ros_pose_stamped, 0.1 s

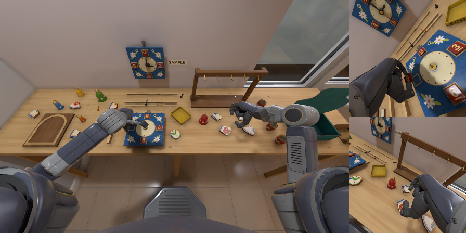R 435 -271 990, 0 35 -94, 98 16 6, 19, tips 17 23 107, 17 71 108, 6 44 74, -10 40 66, -22 39 59. L 449 231 927, 1 21 -98, -100 2 0, 12, tips 17 -28 107, 17 -65 108, 6 -45 65, -10 -42 57, -22 -41 52. Base. Head 0 55. Camera 105 -2 1488, 57 0 -82, 0 -100 0
right_pose: {position: {x: 0.4354, y: -0.2713, z: 0.9903}, orientation: {x: -0.633, y: -0.754, z: -0.133, w: 0.114}}
right_gripper: {position: 0.0193}
right_thumb: {thumb_x: 0.0171, thumb_y: 0.0231, thumb_z: 0.1066}
right_index: {index_x: 0.0168, index_y: 0.0709, index_z: 0.1079}
right_middle: {middle_x: 0.0064, middle_y: 0.0439, middle_z: 0.0738}
right_ring: {ring_x: -0.0100, ring_y: 0.0402, ring_z: 0.0661}
right_little: {little_x: -0.0216, little_y: 0.0391, little_z: 0.0594}
left_pose: {position: {x: 0.4489, y: 0.2311, z: 0.9268}, orientation: {x: -0.696, y: 0.710, z: 0.075, w: 0.078}}
left_gripper: {position: 0.0118}
left_thumb: {thumb_x: 0.0175, thumb_y: -0.0280, thumb_z: 0.1065}
left_index: {index_x: 0.0175, index_y: -0.0649, index_z: 0.1077}
left_middle: {middle_x: 0.0062, middle_y: -0.0447, middle_z: 0.0646}
left_ring: {ring_x: -0.0100, ring_y: -0.0424, ring_z: 0.0572}
left_little: {little_x: -0.0218, little_y: -0.0415, little_z: 0.0524}
base: {forward: 0.0000, left: 0.0000, turn_left: 0.000}
head: {pan: -0.002, tilt: 0.959}

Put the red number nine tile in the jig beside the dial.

right_pose: {position: {x: 0.4352, y: -0.2702, z: 0.9907}, orientation: {x: -0.633, y: -0.754, z: -0.133, w: 0.114}}
right_gripper: {position: 0.0198}
right_thumb: {thumb_x: 0.0171, thumb_y: 0.0231, thumb_z: 0.1067}
right_index: {index_x: 0.0168, index_y: 0.0709, index_z: 0.1080}
right_middle: {middle_x: 0.0064, middle_y: 0.0439, middle_z: 0.0739}
right_ring: {ring_x: -0.0102, ring_y: 0.0403, ring_z: 0.0656}
right_little: {little_x: -0.0211, little_y: 0.0391, little_z: 0.0586}
left_pose: {position: {x: 0.4484, y: 0.2334, z: 0.9025}, orientation: {x: -0.697, y: 0.710, z: 0.072, w: 0.074}}
left_gripper: {position: 0.0000}
left_thumb: {thumb_x: 0.0181, thumb_y: -0.0304, thumb_z: 0.1050}
left_index: {index_x: 0.0182, index_y: -0.0604, index_z: 0.1060}
left_middle: {middle_x: 0.0062, middle_y: -0.0448, middle_z: 0.0646}
left_ring: {ring_x: -0.0101, ring_y: -0.0426, ring_z: 0.0570}
left_little: {little_x: -0.0212, little_y: -0.0410, little_z: 0.0524}
